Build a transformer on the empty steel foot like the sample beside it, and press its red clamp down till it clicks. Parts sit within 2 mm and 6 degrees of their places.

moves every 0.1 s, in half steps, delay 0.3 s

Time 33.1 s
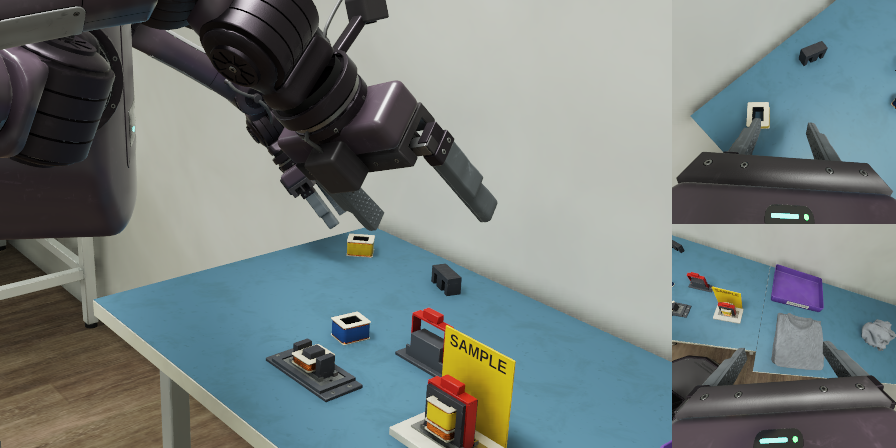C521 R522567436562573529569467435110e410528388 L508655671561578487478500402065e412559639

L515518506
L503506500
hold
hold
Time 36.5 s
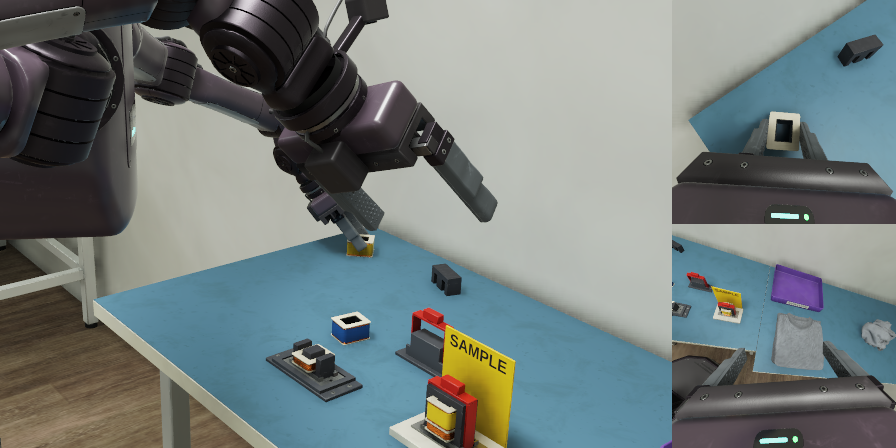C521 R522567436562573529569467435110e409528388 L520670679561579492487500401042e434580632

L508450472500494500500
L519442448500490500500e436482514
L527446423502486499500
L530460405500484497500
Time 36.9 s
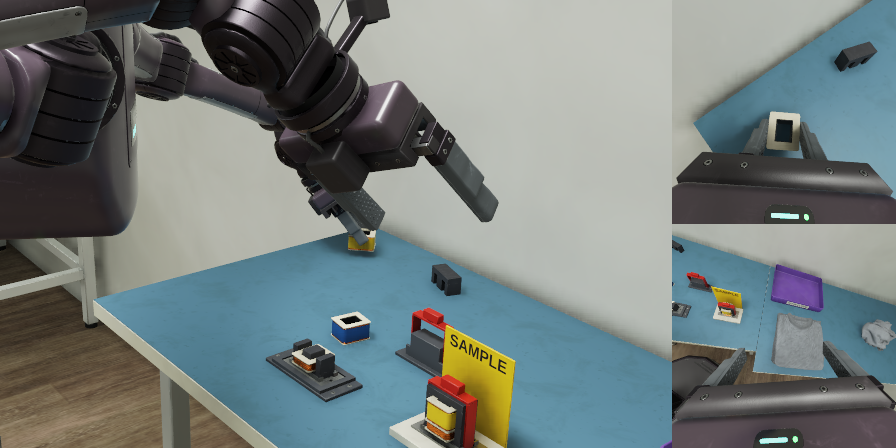C521 R522567436562573529569467435110e409528388 L520666678561579493488500401042e431578633

L529472393499482498500
L523478393499482498500
L516482391499482498500
L508486390499482498500
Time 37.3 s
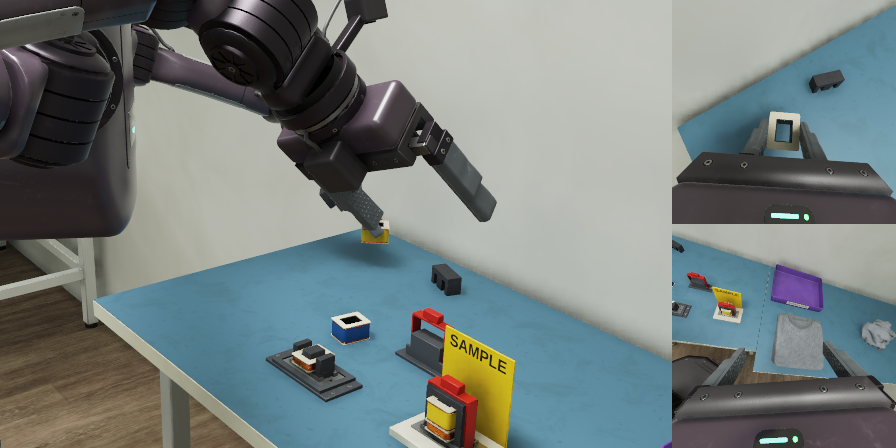C521 R522567436562573529569467435110e409529388 L526656660562579500500500400042e418574636

L500486391500482500500
L496488392500482500500
L492488393500482500500
L485488393500482500500e503544479
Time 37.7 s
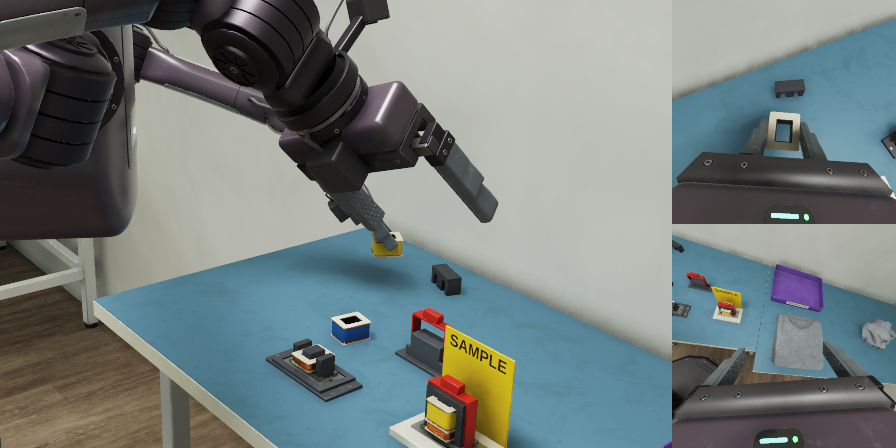C521 R522567436562573529569467435110e409529388 L529653636561578509515500401042e415573636

L477488394500482500500
L470490395500482500500
L464490397500482500500
L461490400500482500500
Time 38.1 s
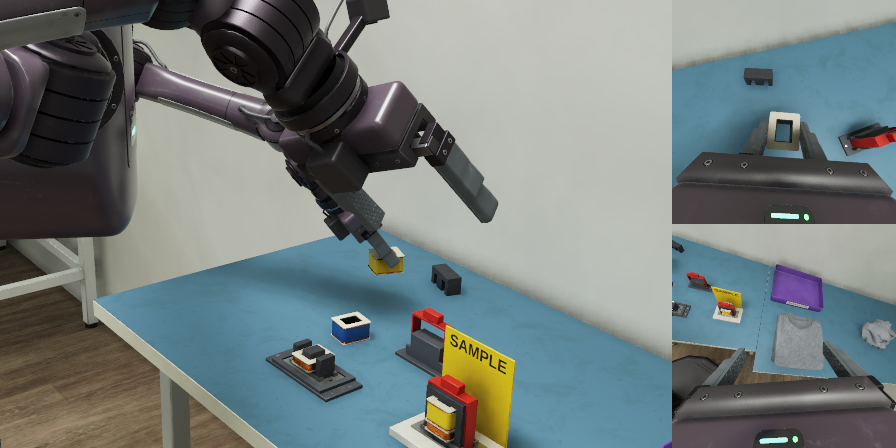C521 R522567436562573529569467435110e409528388 L527651612559579518529500404042e415580633

L454492403500480500500
L449492404499480498500
L444498407499482498500
L437504412500482500500
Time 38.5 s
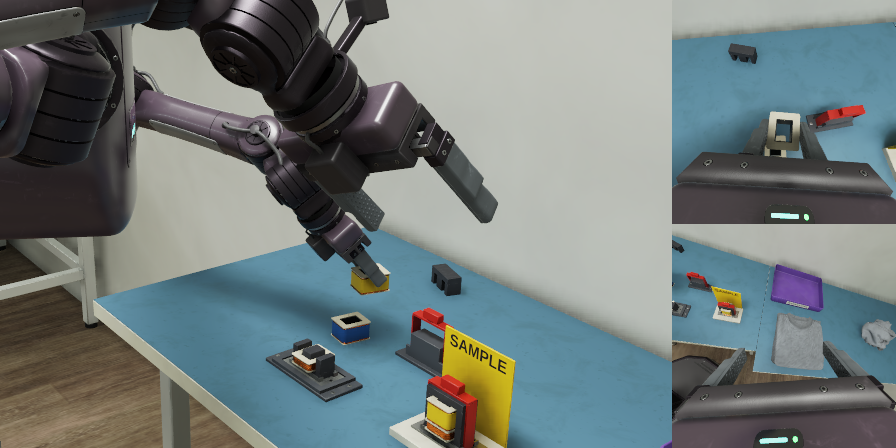C521 R522567436562573529569467435110e409528388 L519649589556579526542500409042e416590627

L436518423501482502500
L439534436501484502500
L457540460500488500500
L476536484498492501500
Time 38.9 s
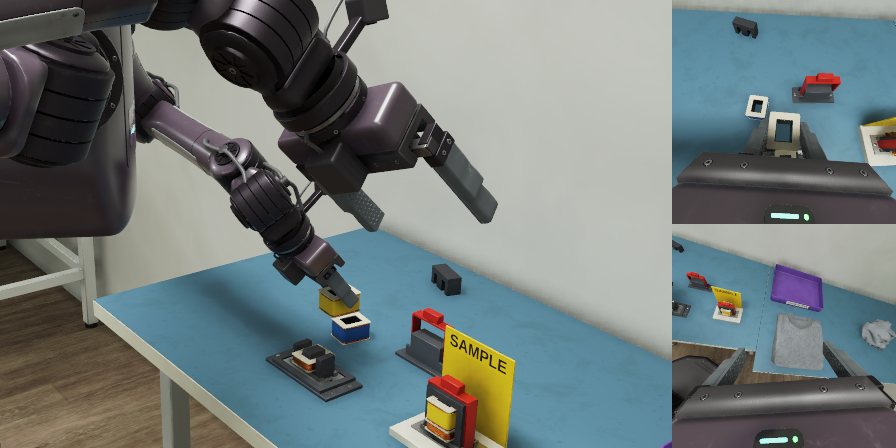C521 R522567436562573529569467435110e409528388 L506649569552578534555499417042e426593625

L489522496
hold
hold
hold
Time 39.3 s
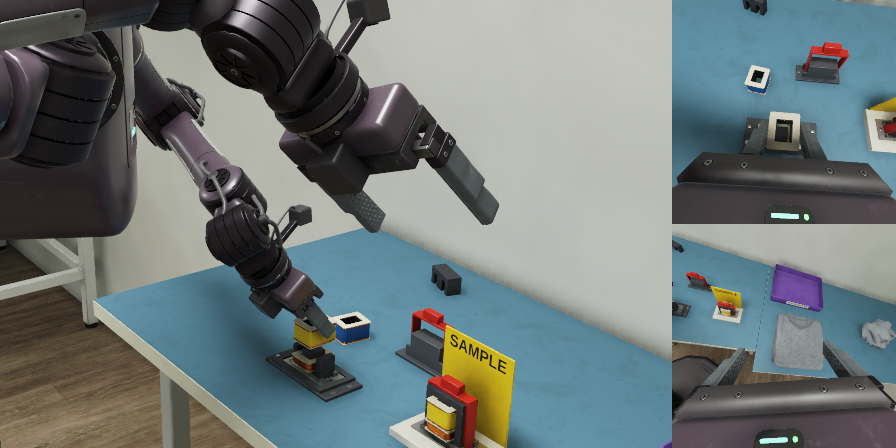C521 R522567436562573529569467435110e409528388 L499657562549578538562500422042e437594622

hold
hold
L497500503
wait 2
L498500501
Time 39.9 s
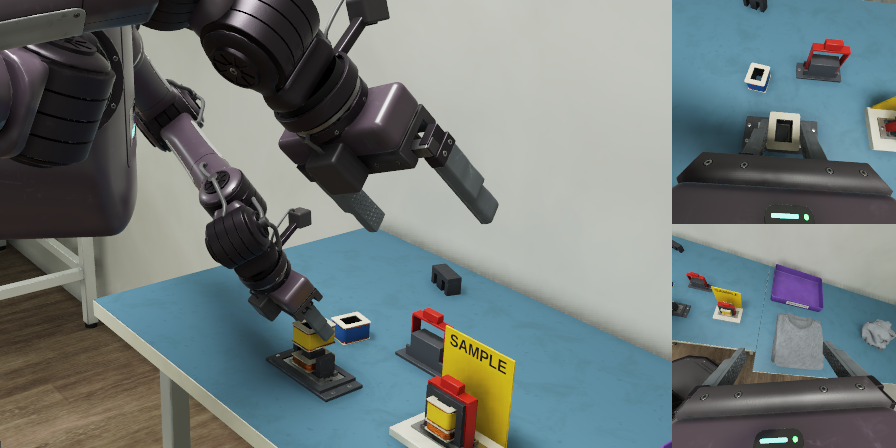C521 R522567436562573529569467435110e409528388 L498657562549579538562500422042e437595621

hold
hold
L498500501
L498504501
L498506501500498500500
